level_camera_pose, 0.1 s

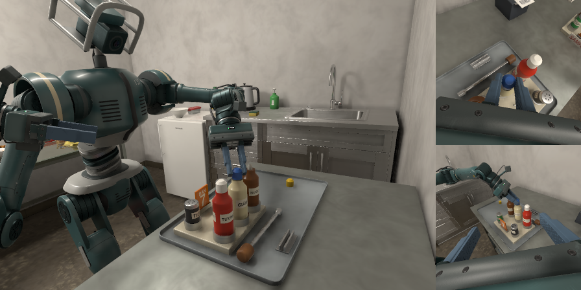R -261 100 488, 88 29 38, 42 -7 -91, 110. L 33 229 572, 9 74 -67, -99 -1 -14, 24. Base. Camera 390, -2 27 96, 100 6 0
R435525372588529538542493409110 L508557393509574433401499486024 B500500500

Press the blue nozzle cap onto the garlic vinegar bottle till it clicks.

L508560393509574433401499486014
